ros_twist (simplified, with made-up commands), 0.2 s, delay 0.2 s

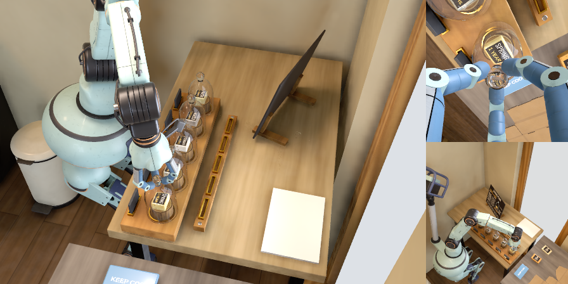R 270 -413 161, 3 7 -100, 50 -86 -4, 18, tips 0 -17 145, 16 5 145, -15 8 145. Base. Camera 555 -1059 1013, -16 67 -72, 97 23 0

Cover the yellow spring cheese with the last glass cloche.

twist: {linear: {x: -0.002, y: -0.006, z: 0.019}, angular: {x: 0.00, y: 0.00, z: 0.00}}
gripper: {position: 0.003}
thumb: {thumb_x: 0.000, thumb_y: 0.000, thumb_z: 0.000}
index: {index_x: -0.004, index_y: 0.006, index_z: 0.000}
middle: {middle_x: 0.000, middle_y: 0.000, middle_z: 0.000}
cmd_vel: {linear: {x: 0.000, y: 0.000}, angular: {z: 0.00}}
